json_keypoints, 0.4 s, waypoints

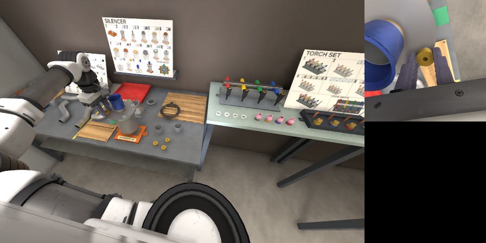R 588 445 207, 0 1 -100, -100 9 0, 24. Base. Head 11 49. Camera 247 16 610, 65 13 -75, 20 -98 0
{"arm": {"points": [587.7, 444.4, 326.9, 609.5, 443.3, 206.8, 565.6, 447.1, 206.9]}, "base": [0.0, 0.0, 0.000], "head": [0.199, 0.848]}

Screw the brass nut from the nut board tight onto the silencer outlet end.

{"arm": {"points": [588.4, 444.4, 327.9, 592.4, 436.4, 207.8, 582.7, 453.9, 207.9]}, "head": [0.198, 0.848]}
